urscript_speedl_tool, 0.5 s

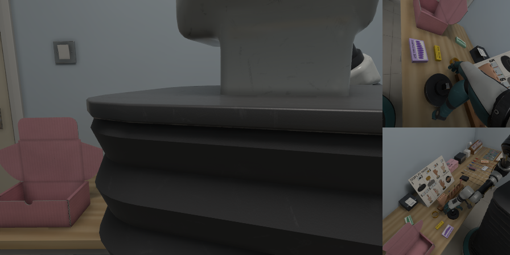R -39 335 719, 0 100 0, -76 0 65, 96, tips 16 -21 118, 21 115 119, 4 115 120, -12 115 116, -29 113 96. Base. Camera 387, 0 18 98, 100 2 0

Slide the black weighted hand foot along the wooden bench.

speedl(in_tool([0.000, 0.000, 0.060, 0.00, 0.00, 0.02]), a=5)
rq_move(0)
set_thumb([0.000, 0.000, 0.000])
set_index([0.000, 0.000, 0.000])
set_middle([0.000, 0.000, 0.000])
set_ring([0.000, 0.000, 0.000])
set_little([0.000, 0.000, 0.000])
set_base([0.000, 0.000, 0.000])
